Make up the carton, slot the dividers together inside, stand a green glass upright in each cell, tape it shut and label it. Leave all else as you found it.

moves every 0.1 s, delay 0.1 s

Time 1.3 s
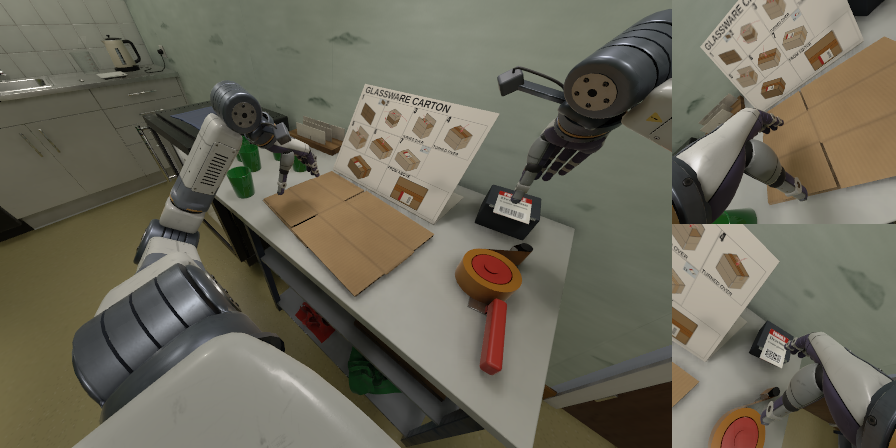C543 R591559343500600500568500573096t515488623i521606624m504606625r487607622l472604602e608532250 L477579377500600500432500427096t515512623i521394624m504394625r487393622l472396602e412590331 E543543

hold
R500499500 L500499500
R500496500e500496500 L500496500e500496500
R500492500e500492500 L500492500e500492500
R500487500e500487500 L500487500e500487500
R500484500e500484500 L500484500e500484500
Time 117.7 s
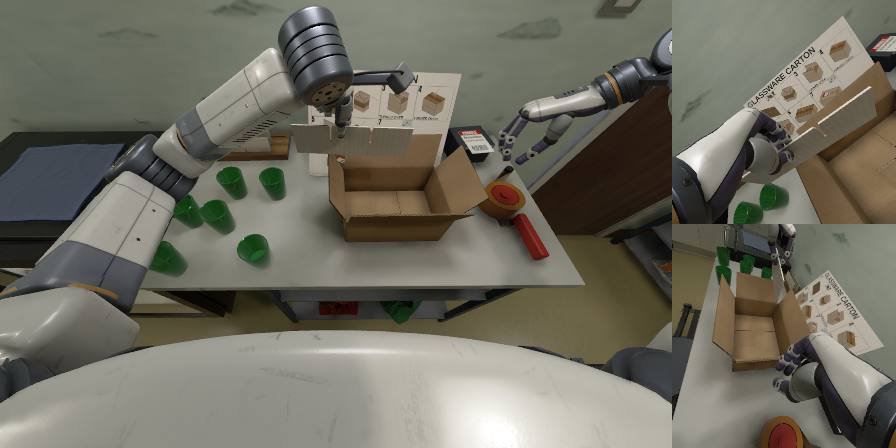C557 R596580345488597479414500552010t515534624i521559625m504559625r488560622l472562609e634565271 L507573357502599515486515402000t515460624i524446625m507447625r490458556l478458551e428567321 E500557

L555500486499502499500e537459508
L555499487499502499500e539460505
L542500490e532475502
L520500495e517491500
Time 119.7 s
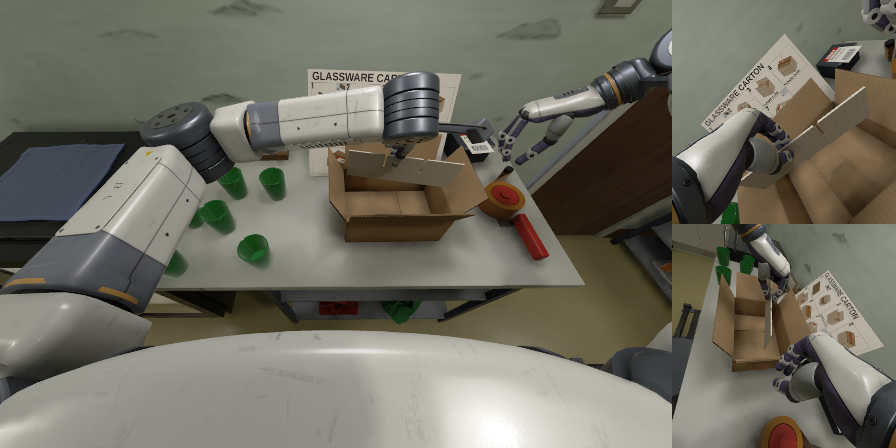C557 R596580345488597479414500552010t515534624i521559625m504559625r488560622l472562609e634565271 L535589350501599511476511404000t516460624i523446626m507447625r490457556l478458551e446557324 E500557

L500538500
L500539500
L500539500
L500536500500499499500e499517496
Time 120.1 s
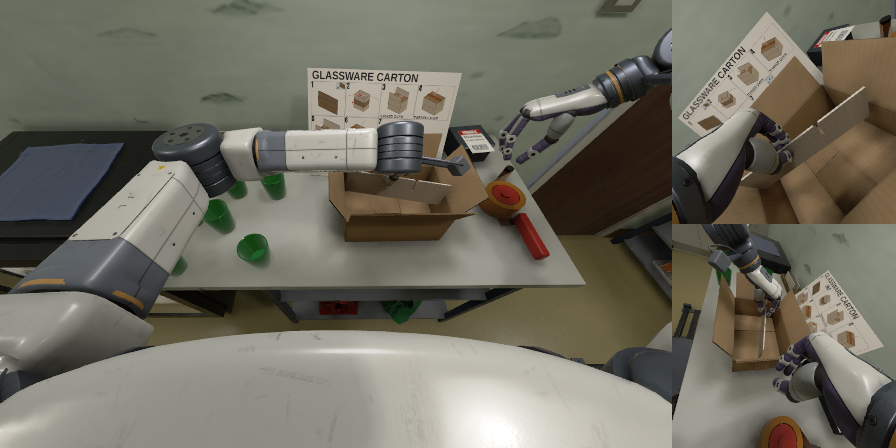C557 R596580345488597479414500552010t515534624i521559625m504559625r488560622l472562609e634565271 L535605350499599511474511404000t516460624i523446626m507447625r490457556l478458551e445565323 E500557

L500528499500493499500
L500518498500488500500
L500509497500490500500t500487495i499506497
hold
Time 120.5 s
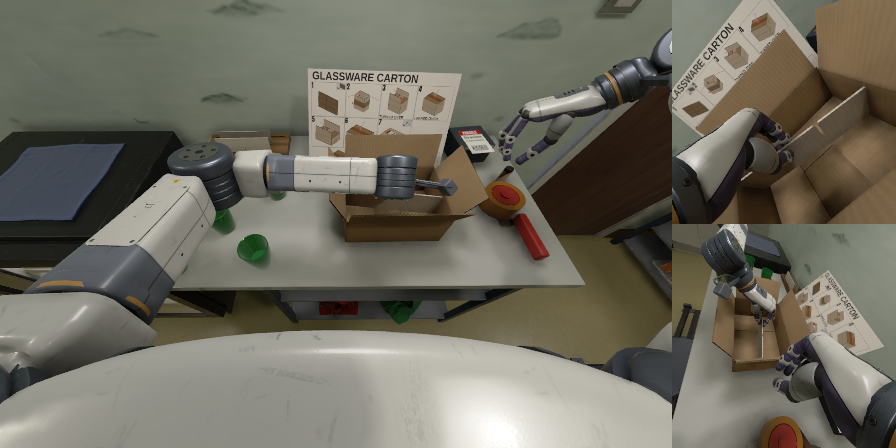C557 R596580345488597479414500552010t515534624i521559625m504559625r488560622l472562609e635565271 L535617350499599511483510402000t516460624i523446626m507447625r490457556l478458551e447572322 E500557

hold
hold
hold
hold
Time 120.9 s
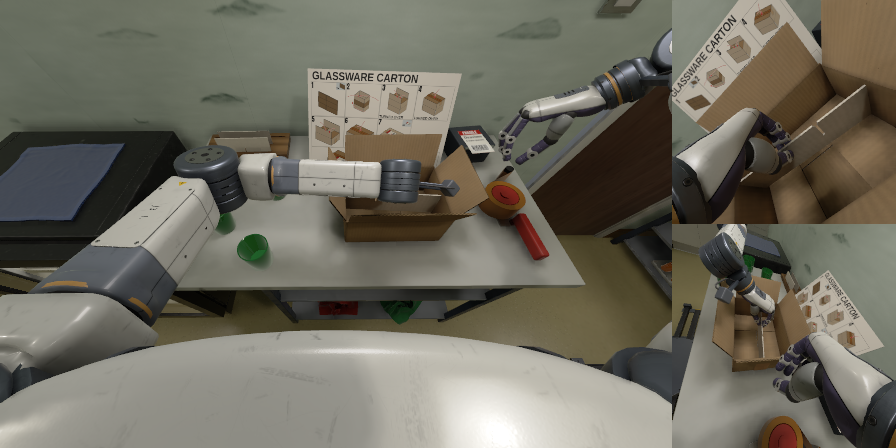C557 R596580345488597479414500552010t515534624i521559625m504559625r488560622l472562609e634565271 L535618350499599511486511402000t516460624i523446625m507447625r490457556l478458551e448573321 E500557

L500500500
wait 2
R487501500500494500500 L500501500500499500500
R474503500500488500500 L500501499499498500500
R467504501500484500500 L500502499499497500500
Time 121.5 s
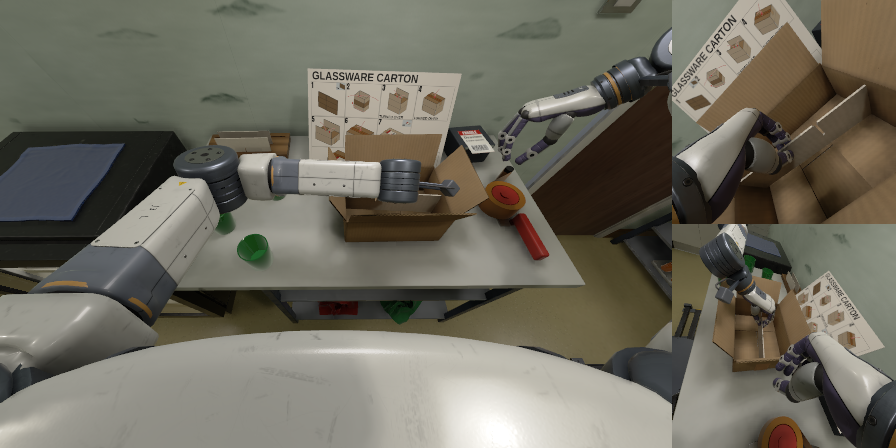C557 R595580345488597479414500551010t515534624i521559625m504559625r488560622l472562609e634565272 L535617350499599511486511402000t516460624i523446625m507447625r490457556l478458551e448573321 E500557

R467503501500484500500 L500502500499497500500
R467503500500484500500 L500502499500497500500
R468504500500484500500 L501501498500498499500
R469510500500484500500 L501502498500498499500
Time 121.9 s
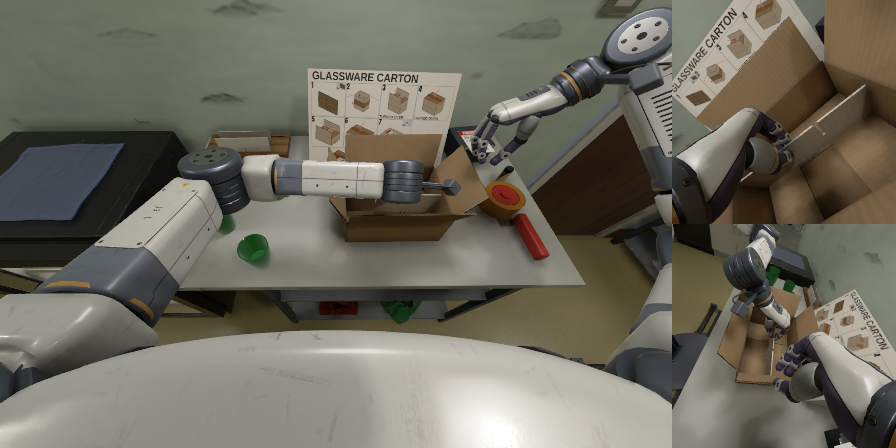C557 R581581345493597477404500529010t515534624i521559625m504559625r488560622l472562609e628568281 L535618349498600510491510401000t516460624i523446625m507447625r490457556l478458551e449573321 E500557

R470518500500484500500 L500504500
R473526500500485500500 L500505500
R477532500499487500500 L500505500
R485536499499491500500 L500504500
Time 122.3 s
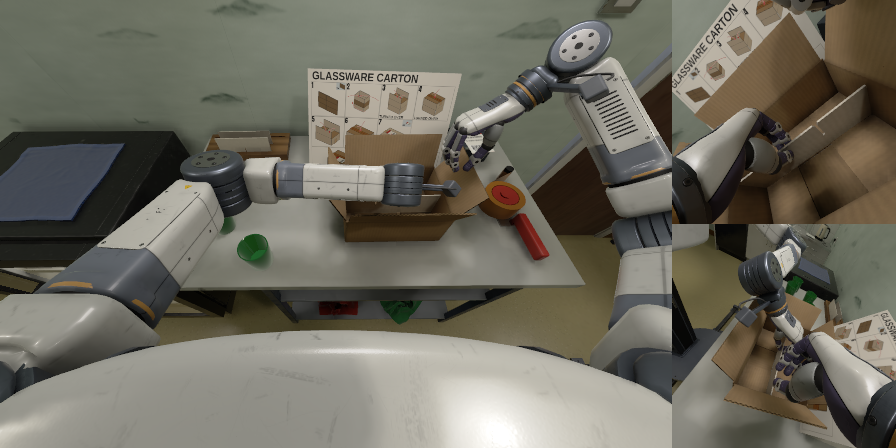C557 R569588345499597476400500507010t515534624i521559625m504559625r488560622l472562609e622573289 L535620349499600510493510401000t516460624i523446625m507447625r490457556l478458551e450574321 E500557

R492538499500495501500e497512497
R498538500
R501536500
R501523500
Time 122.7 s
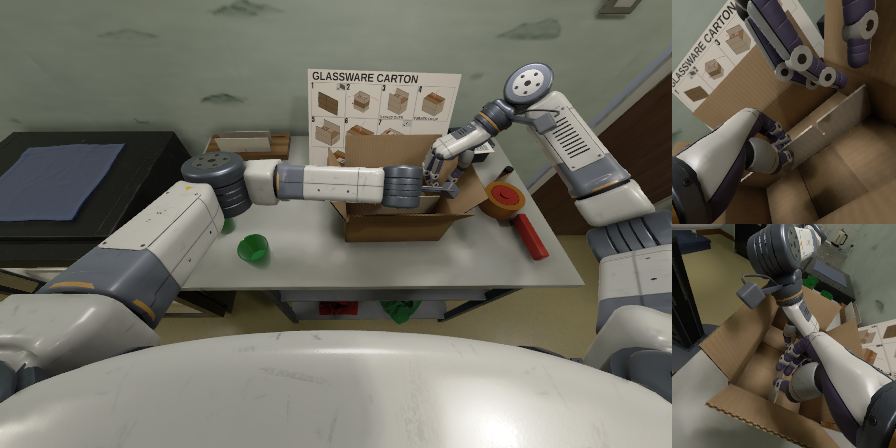C557 R565603345500597476400500498010t515534624i521559625m504559625r488560622l472562609e619579289 L535621349499600510493510401000t516460624i523446625m507447625r490457556l478458551e450575321 E500557

R500509500
R500501501
hold
hold
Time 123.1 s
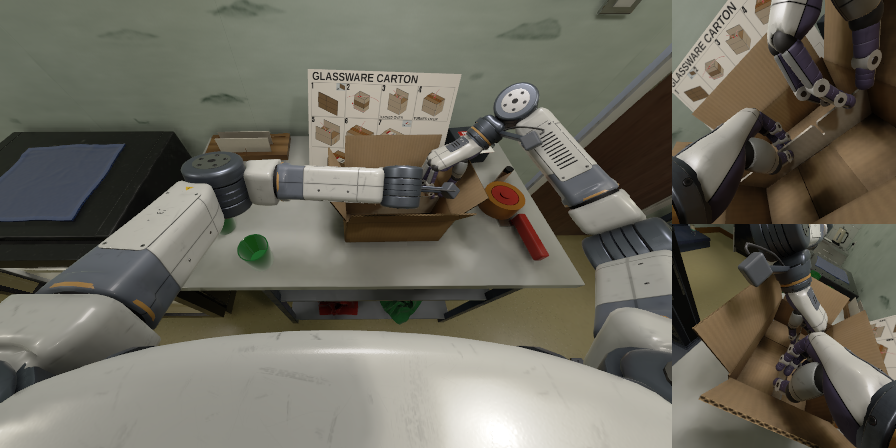C557 R565609345500597476400500498010t515534624i521559625m504559625r488560622l472562609e619581288 L535621349499600510493510401000t516460624i523446625m507447625r490457556l478458551e450575321 E500557

R500508501
R500516501 Lt500487495i499505499
R500517500
R500512500 Lt500490497i500504499m499505498
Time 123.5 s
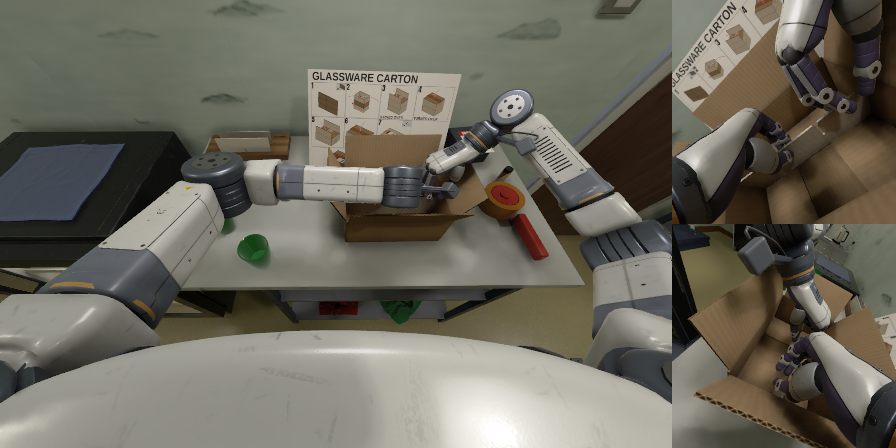C557 R565612345500597476400500498010t515534624i521559625m504559625r488560622l472562609e619582288 L535621349499600510493510401000t515460624i523446625m507447625r490457556l478458551e450575321 E500557

R500506500 Lt500497499i500501499m500502499
Lt500501500i500499499m500499500
Lt500503500i500497500m500497500
Lt500505500i500495500m500495500
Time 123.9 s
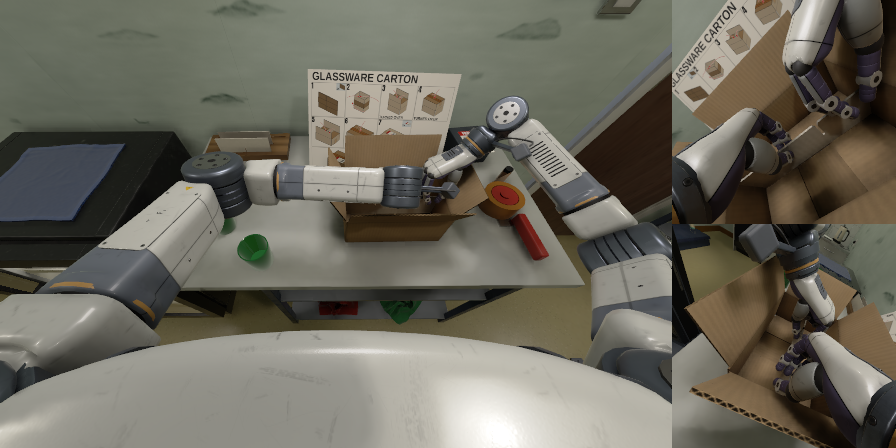C557 R565615345500597476400500498010t515534624i521559625m504559625r488560622l472562609e619583287 L535621349499600510493510401001t516461624i524445625m507446625r490457556l478458551e450575321 E500557

Lt500510500i500490500m500489500r500501502l500502504
Li500493500m500491500r500502506l500501503
Lr500501504l501502506
Lr500501503
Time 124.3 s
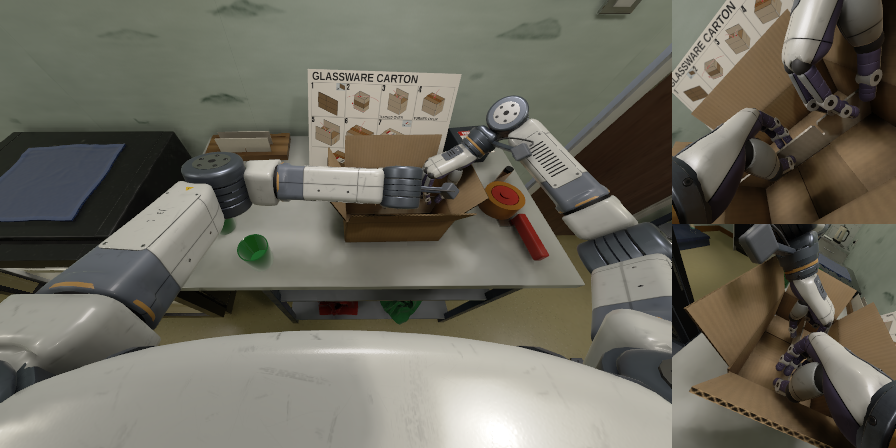C557 R565615345500597476400500498010t515534624i521559625m504559625r488560622l472562609e619583287 L535621349499600510493510401019t515470624i524436625m507436625r490459560l478460554e450575320 E500557

Lr500500502l500500503
Ll500500502
Lr500500502l500500502
Lr500500502
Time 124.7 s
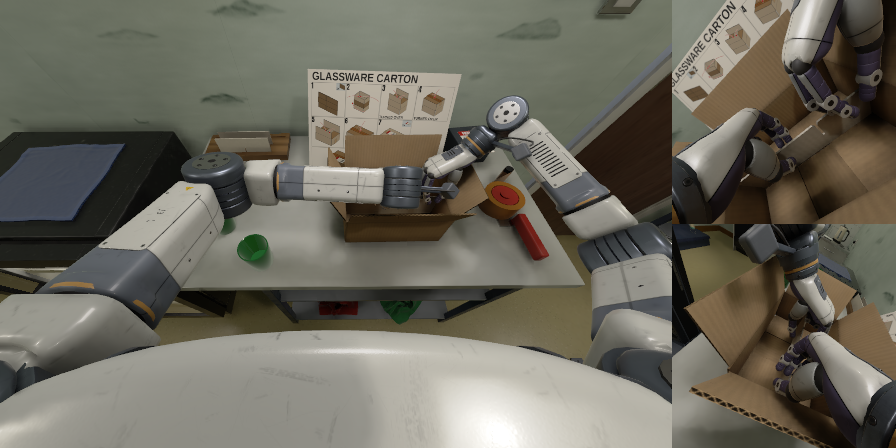C557 R565615345500597476400500498010t515534624i521559625m504559625r488560622l472562609e619583287 L535621349499600510493510401021t516471624i524436625m506435625r490459562l478460558e450575320 E500557

Lr500500502
Lr500500502l500500501
hold
L500491500r500501501
L499474500
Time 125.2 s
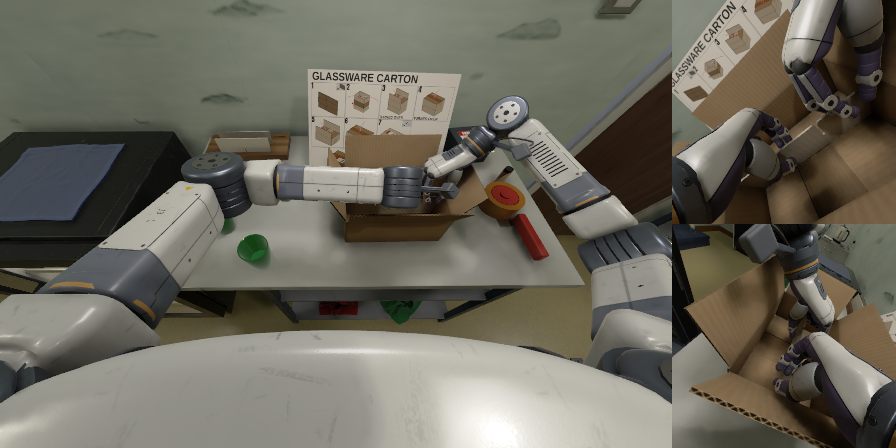C557 R565615345500597476400500498010t515534624i521559625m504559625r488560622l472562609e619583287 L535621349499600510493510401021t516471624i524436625m506435625r490459565l478461559e450575320 E500557

L497457500e500478506
L494448500e498472507
L492445499e495469507
L491443499e495467506
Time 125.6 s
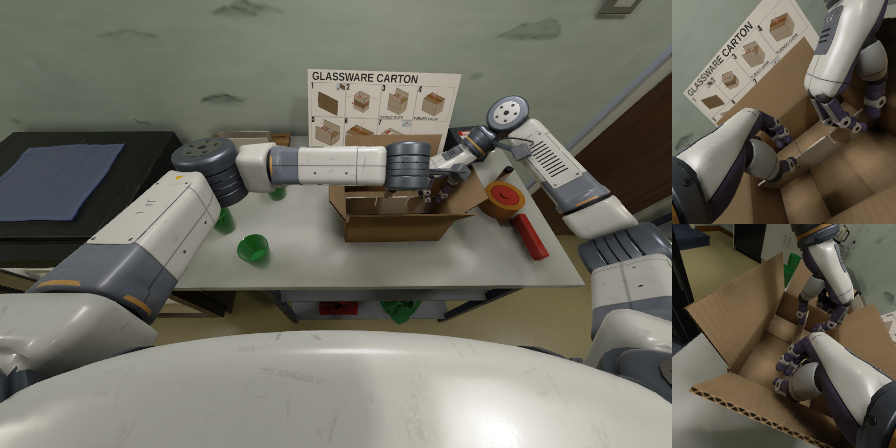C557 R565615345500597476400499498010t515534624i521559625m504559625r488560622l472562609e619583287 L534606349499600510493510401021t516471624i524436625m506435625r490460566l478461560e449568322 E500557

L486449502e489461505
L479459505500499500500e480462503
Re500498500 L467472509e468466500
L455486513501499500500e457481497
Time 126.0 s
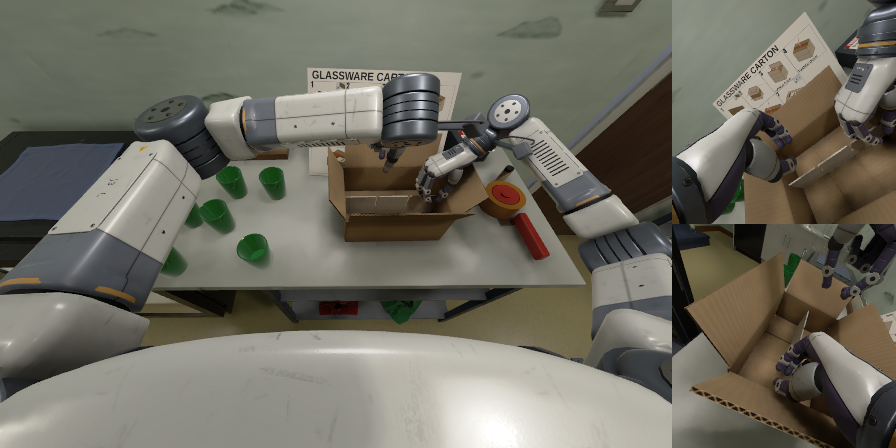C557 R565615345500597476400499498010t515534624i521559625m504559625r488560622l472562609e619583287 L528585350499599510493510401021t516471624i524436625m506435625r490460566l478461560e444553325 E500557

L448497516502498500500e449494494
L445501517e448502491
L446501517502498500500e449504487
L446500517e450504484
